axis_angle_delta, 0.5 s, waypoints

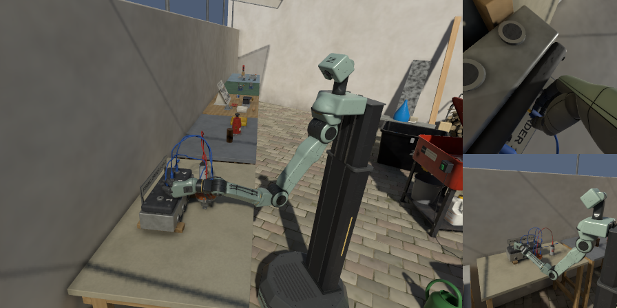R 849 -63 191, 53 -85 -2, 85 53 -3, 10, tips 19 40 149, 31 70 151, 8 69 150, -14 51 67. Base. Camera 887 1122 870, -26 -88 -40, -96 27 4

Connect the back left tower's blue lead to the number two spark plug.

position: -0.2 0.0 -1.7; rotation: 0.33 0.92 -0.19 0.3; gripper: 0.0; thumb: 0.6 4.0 -1.8; index: -0.4 -2.0 -0.9; middle: -0.2 -1.9 -1.0; ring: 0.0 0.0 0.1
base: 0.0 0.0 0.0
